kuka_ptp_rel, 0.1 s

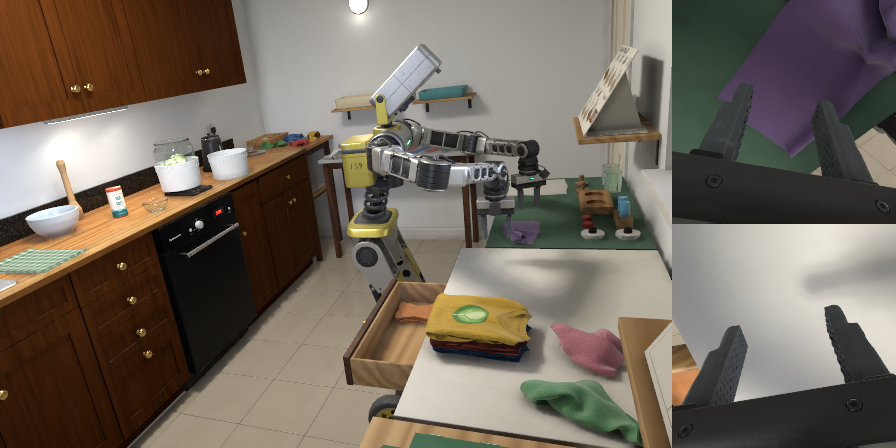R joints 87 55 -100 114 83 -78 -25, 398 -225 897, 1 0 -100, 99 -10 1, 60. L joints 72 16 -76 71 71 -93 -17, 519 71 892, 0 0 -100, -93 -36 0, 46. Torso joints 426. Base. Camera 365 -1817 1501, -28 91 -31, 96 25 -14

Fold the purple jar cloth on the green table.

L: PTP_REL {A1 -0.08, A2 0.72, A3 -0.10, A4 -0.08, A5 0.11, A6 0.36, A7 -3.19}
